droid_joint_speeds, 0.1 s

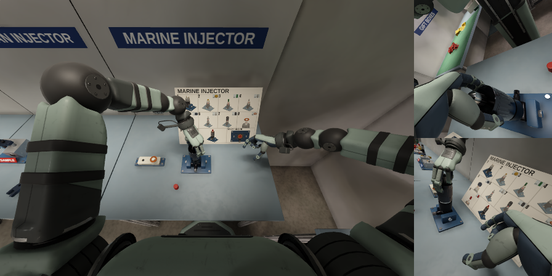R joints 132 62 22 118 8 -18 -53, 425 -180 158, -29 49 -82, 86 51 0, 36, tips 12 6 104, 13 72 106, 5 37 62, -8 34 55. L joints 123 3 17 88 -25 -57 -108, 441 54 149, 0 1 -100, 72 69 0, 51, tips 13 -7 105, 20 -70 105, 5 -70 106, -9 -36 47. Torso joints 774. Base. Head 0 54. Camera 128 -1 676, 58 0 -82, 0 -100 0

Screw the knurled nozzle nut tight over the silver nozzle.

[-0.01, 0.00, 0.00, 0.00, 0.00, 0.00, 0.00, 0.55, 0.000, 0.000, 0.000, 0.000, 0.000, 0.000, 0.000, 0.000, 0.000, 0.000, 0.000, 0.000, 0.32, 0.45, 0.06, 0.87, 0.39, 1.45, 1.08, 0.21, 0.000, 0.015, 0.000, -0.001, -0.014, 0.000, 0.000, 0.000, 0.000, 0.000, 0.000, 0.020, 0.000, 0.000, 0.000, 0.00, 0.00, 0.00]
